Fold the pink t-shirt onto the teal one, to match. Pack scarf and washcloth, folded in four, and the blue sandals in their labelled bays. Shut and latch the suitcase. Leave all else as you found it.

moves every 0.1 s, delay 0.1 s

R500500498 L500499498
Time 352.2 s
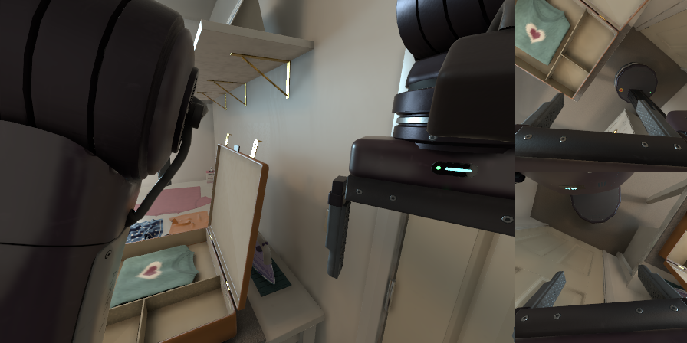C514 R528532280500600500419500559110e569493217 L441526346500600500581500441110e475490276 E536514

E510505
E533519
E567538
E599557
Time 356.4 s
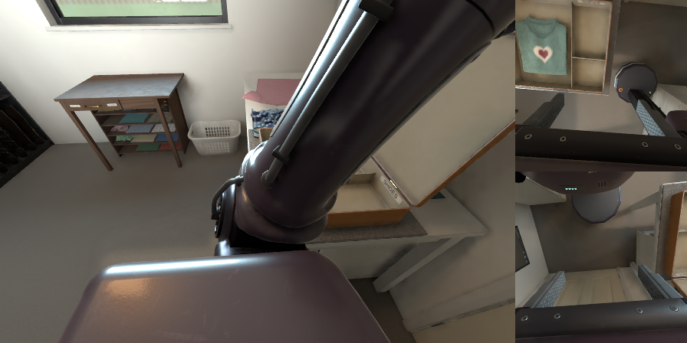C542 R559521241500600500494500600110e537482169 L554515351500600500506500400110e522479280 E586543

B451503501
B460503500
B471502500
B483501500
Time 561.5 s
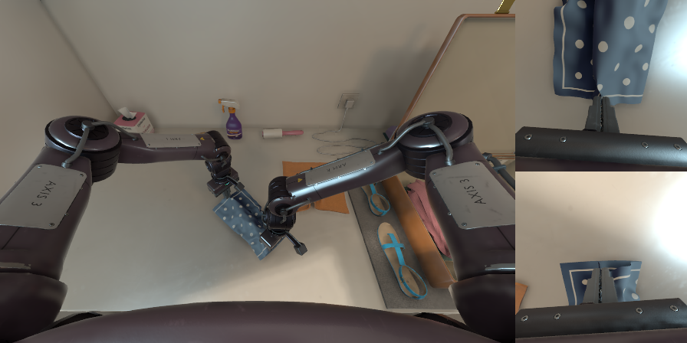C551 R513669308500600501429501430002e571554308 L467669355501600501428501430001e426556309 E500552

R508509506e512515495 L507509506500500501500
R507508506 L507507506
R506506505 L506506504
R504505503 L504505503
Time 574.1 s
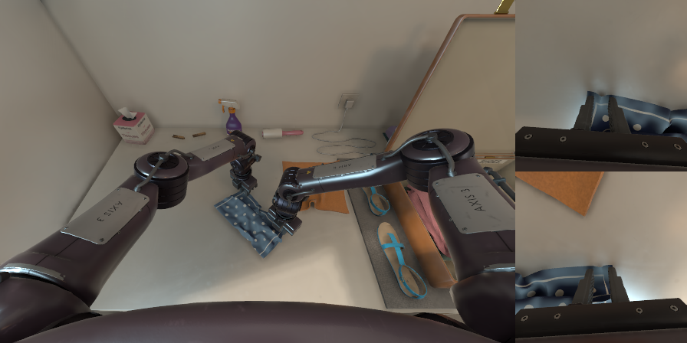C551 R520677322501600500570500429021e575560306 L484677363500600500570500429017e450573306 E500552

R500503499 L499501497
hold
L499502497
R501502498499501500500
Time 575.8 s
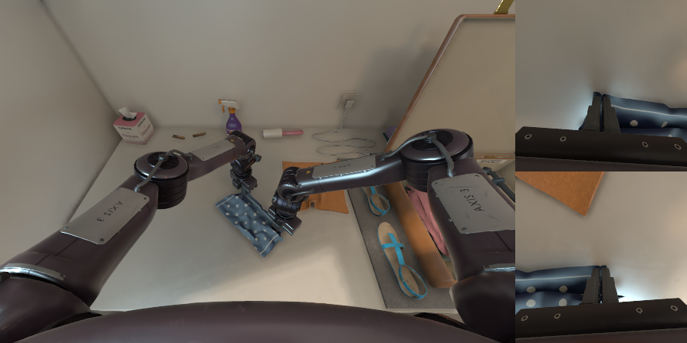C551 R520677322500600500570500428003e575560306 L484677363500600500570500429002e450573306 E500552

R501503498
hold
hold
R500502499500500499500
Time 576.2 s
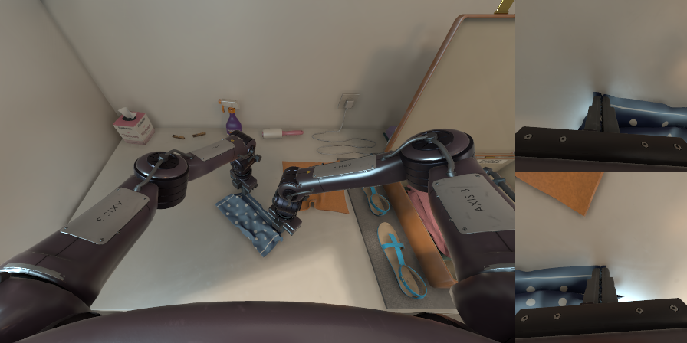C551 R520677322500600500570500429001e575560306 L484677363500600500570500429002e450573306 E500552

hold
hold
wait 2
L499503497
hold
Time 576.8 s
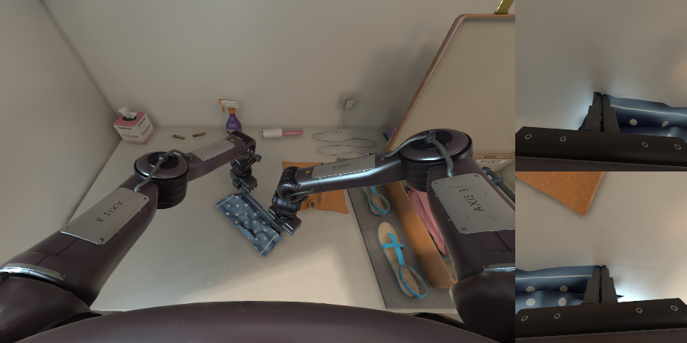C551 R520677322500600500570500429001e575560306 L484677363500600500570500429002e450573306 E500552

L499502497
hold
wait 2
R501496498 L499496498500500499500
R501489498501500499500 L499489498501500499500
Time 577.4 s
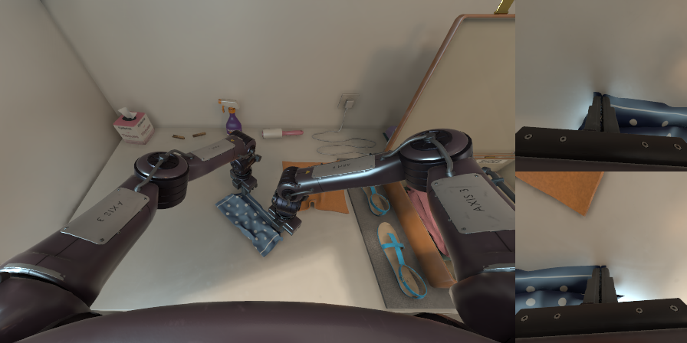C551 R520676322500600500570500429001e575560306 L484677363500600500570500429002e449573307 E500552

R499481500502500498500 L498480498502500498500
R499476499503500498500 L497475497502500497500
R499475497503500498500 L497474497502500497500
R499475497502500498500 L498473497502500498500
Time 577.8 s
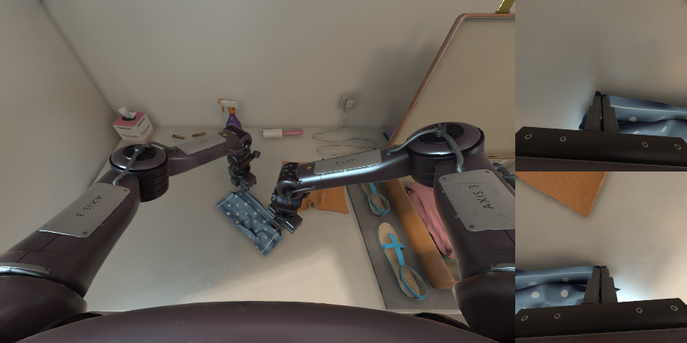C551 R520668322503600503570500429001e577554306 L483668363503600503570500429002e437567308 E500552

R498475498502500498500 L497474496502500498500
R498476497502500497500 L496475496502500498500
R497476496502500497500e494484503 L496476495502500497500
R496475496502500497500 L496475495502500497500
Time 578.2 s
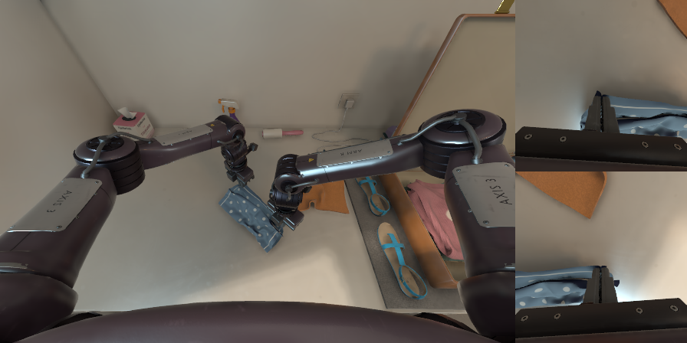C551 R519656321507600507570500429001e576548307 L482656362507600507570500429002e426563308 E500552

R497475496503500497500 L495475494502500498500
R497475496 L496475494503500498500
R497475496502500498500 L497475495503500498500e484488497
R499476497502500497500 L497476495502500498500e488488498
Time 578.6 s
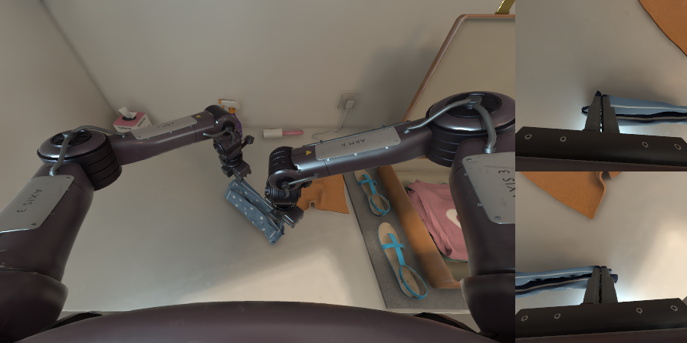C551 R518646320510599510570500429001e575541307 L480646360510599510570500429002e417558307 E500552

R498476498502500497500e492480500 L498475496501500498500e490490497
R499475498502500498500e490473499 L498475497502500498500e490492498
R500474498502500498500e490470497 L498475498502500498500e490491497
R499474498502500498500e490470496 L498475497502500498500e490490498
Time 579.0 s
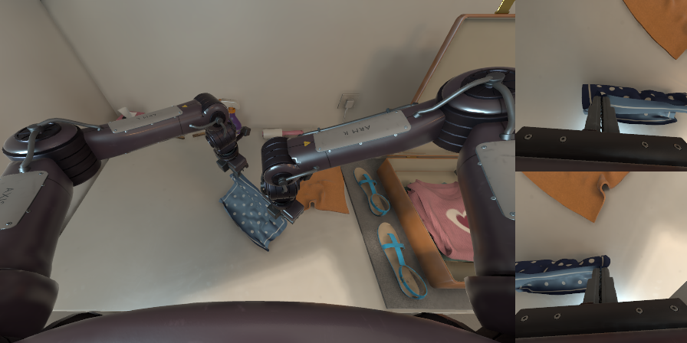C551 R518635319513598513570500429001e572530306 L479636359513598513570500429002e412554305 E500552

R499475498502500498500e489470494 L498474497502500498500e491489497
R500475498502500498500e490471492 L499474497502500498500e492486497
R500474498502500498500e490471490 L499474497502500498500e493482497
R500474498502500498500e491472489 L499475497502500498500e494484497
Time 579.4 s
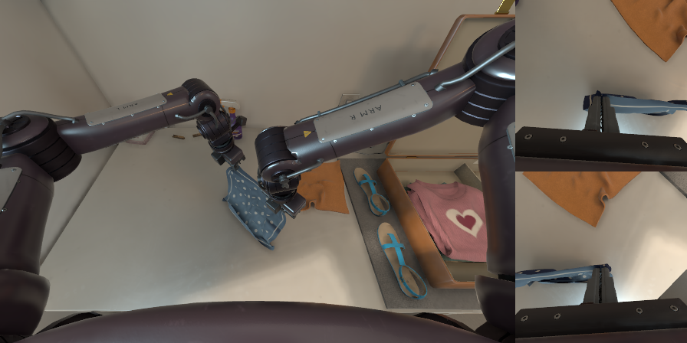C551 R517624319516597516570500429001e568517303 L478624358517597517570500429002e407547304 E500552

R500475499502500498500e493477490 L500474498502500498500e494484497
R501475499502500498500e494478489 L500474499502500498500e496481497
R501475499502500498500e493476487 L500475499502500498500e496479495
R501475500502501498500e495480487 L501475499502500498500e497480496
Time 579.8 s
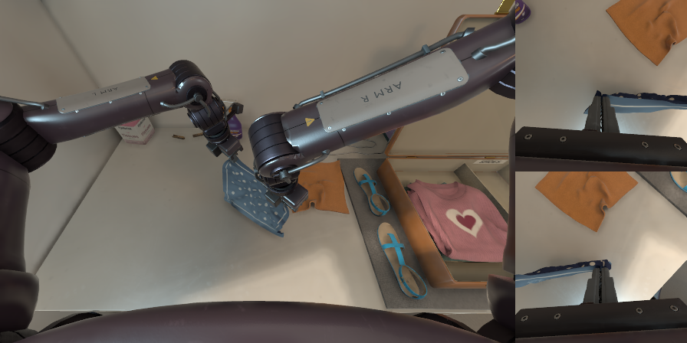C551 R517613319520596519570500429001e565505297 L478613358520596520570500429002e404539302 E500552

R503476501502500498500e499485489 L503475501502500498500e500484497
R505476503502500498500e500483487 L505476503502500498500
R507478505502500498500e498481484 L506478505501500498500
R507481505501500498500e500485487 L507481505501500499500e506489501
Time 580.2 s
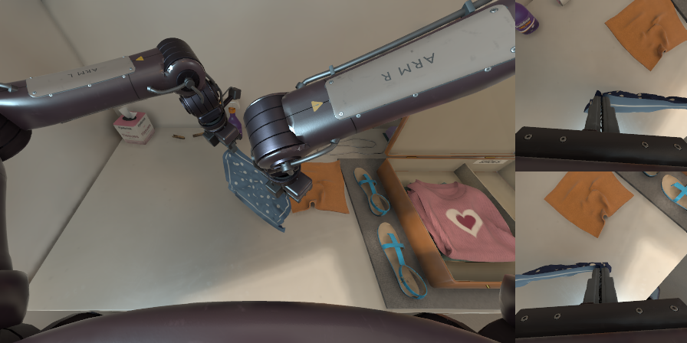C551 R518603320523595522570500428001e565497291 L479603359523595522570500429002e404533301 E500552

R506484504501500499500 L506484504502500499500e506486500
R505488504501500499500 L505488503e505489500
R503494501 L503493501
L501497500
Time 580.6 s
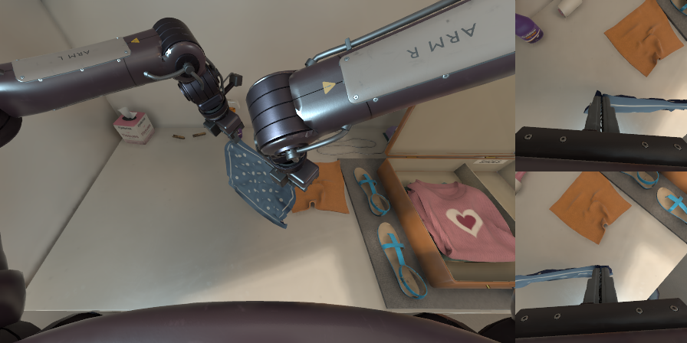C551 R520597322524594524570500429001e565494288 L481596362524594524570500429002e406528300 E500552

hold
hold
hold
hold
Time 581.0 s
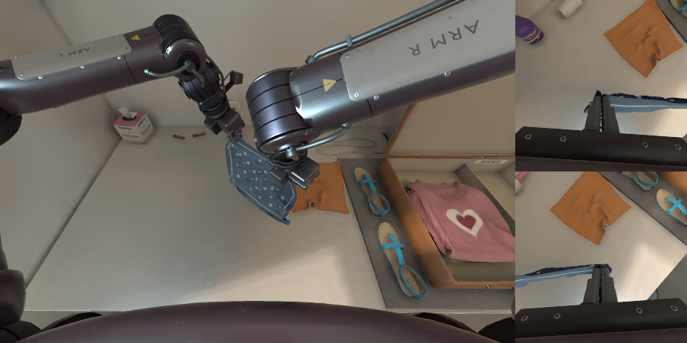C551 R521597322524594524570500429001e566494288 L481597362524594524570500429002e406528300 E500552

L502500499
R502500498 L502500500
hold
hold
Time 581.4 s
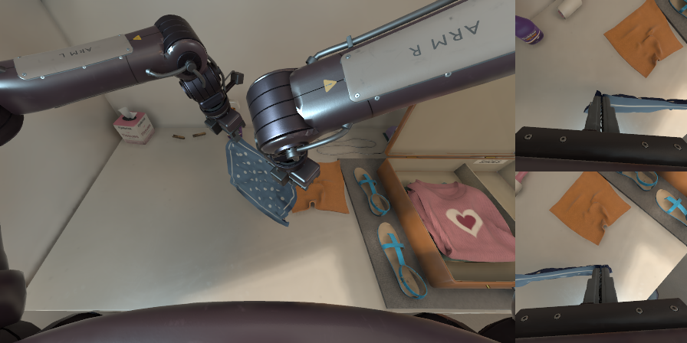C551 R521597322524594524570500429001e566494288 L482597362524594524570500429002e406528301 E500552

L501499499
hold
hold
hold
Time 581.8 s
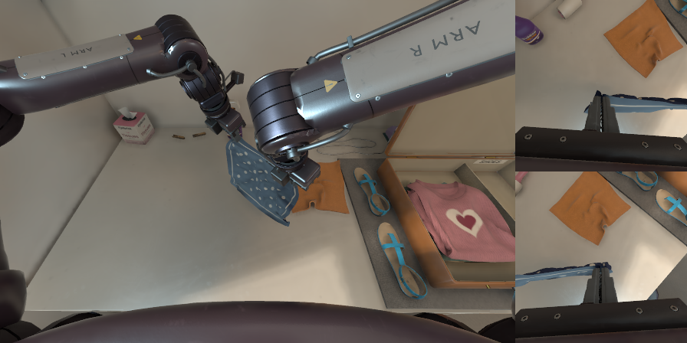C551 R521597322524594524570500429001e566494288 L482597362524594524570500429002e406528301 E500552

hold
hold
hold
R499499499501498500500 L495499492500498500500
R497499500501496500500 L490500485501496499500
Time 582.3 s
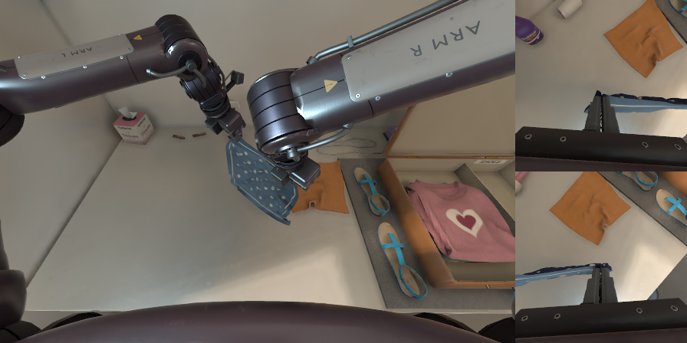C551 R521597322524594524571500429001e566494288 L481597361524594524571500430002e405529300 E500552

R496499499501493500500 L486499480501493499500
R495499499501492500500 L484500477500492500500
R495500500501491499500 L484500476501491500500
R496500500501491499500 L485500478501491500500e483500487
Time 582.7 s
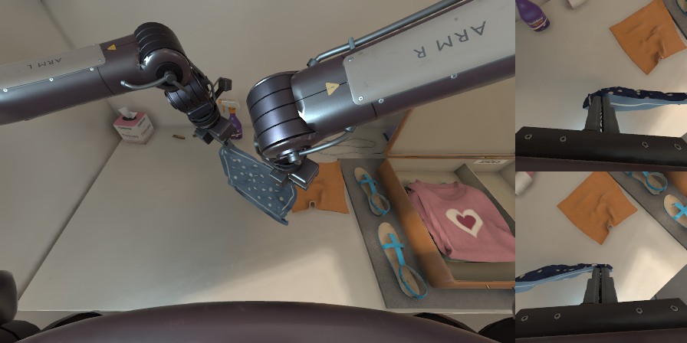C551 R518597323522593529580500439001e565494288 L474597351521593529580500440002e396530295 E500552

R496500500501491500500 L485500479500491499500e485495486
R496500500501491500500 L486500480500491499500e487493486
R497501499501491500500 L488501481501492500500e489495488
R497501499501491500500 L489501482501492500500
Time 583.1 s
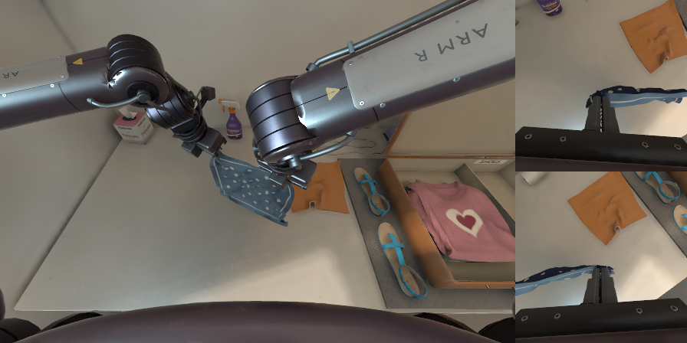C551 R517597323518593532586500449002e566493287 L468597344519593532586500449002e390528288 E500552

R497500500501491500500 L489501483501491500500
R497501499501491500500 L490501484500491500500
R498501499502491500500 L491501486500491500500
R498501499501492500500 L492501487501491500500
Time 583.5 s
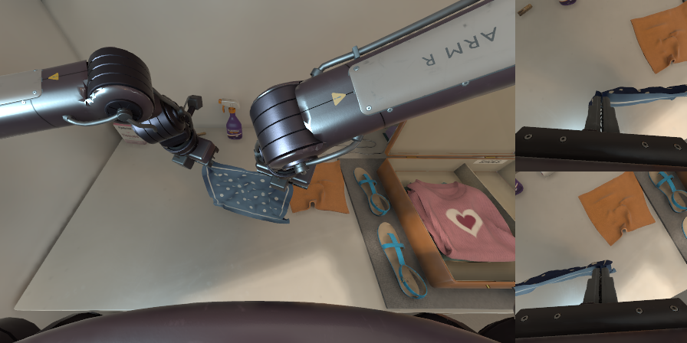C551 R515598323514592536592501462002e567493287 L463598337515592535592500462002e386529285 E500552

R498502499501492500500 L493501488501491500500
R498503498501491499500 L494502490501491499500e497496495
R499502498501491499500 L495502491501491499500
R499502499501491500500e502499498 L496502492501492500500
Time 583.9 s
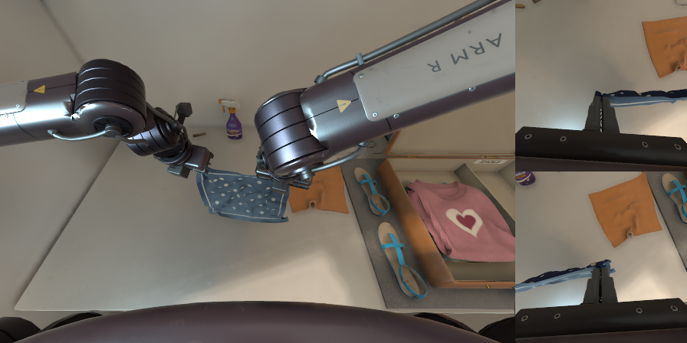C551 R514599323510592539597500474002e568494287 L460599333511592539597499475002e384528282 E500552

R499502499501491500500 L498502494501492500500
R499503498501492500500 L499504495501492500500
R499508498 L499508496500495500500
R500513498500499500500 L500513496
